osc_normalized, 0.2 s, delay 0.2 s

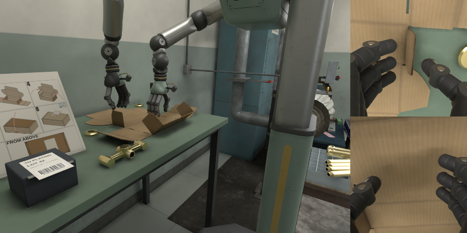R 463 -35 67, 0 0 -100, -1 100 0, 69, tips 0 -44 145, 23 43 147, 0 43 147, -23 43 147. L 590 118 105, -13 0 -99, 0 100 0, 30, tips 0 25 145, 23 -23 146, 0 -23 146, -23 -23 147. Base. Camera -155 791 336, 52 -81 -28, -84 -55 2

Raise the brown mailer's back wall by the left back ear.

[0.002, -0.001, -0.093, 0.000, 0.000, 0.000, -0.11, 0.000, 0.000, 0.000, 0.000, 0.000, 0.000, 0.000, 0.000, 0.000, 0.000, 0.000, 0.000, -0.001, 0.002, -0.100, 0.000, 0.001, -0.006, 0.71, 0.000, -0.014, 0.000, 0.000, 0.012, 0.000, 0.000, 0.011, 0.000, 0.000, 0.016, 0.000, 0.000, 0.000, 0.000]
